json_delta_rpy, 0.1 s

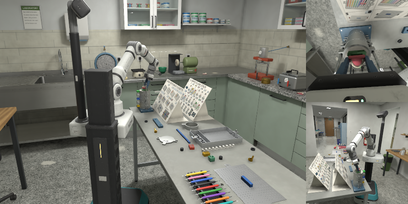R 654 -140 216, -13 31 -94, -92 -39 0, 48. Base. Camera -1371 -449 713, 95 11 -30, 12 -99 0

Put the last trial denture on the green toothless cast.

{"arm": {"position": {"x": 0.0, "y": 0.1, "z": -3.1}, "grip": 0.35}}
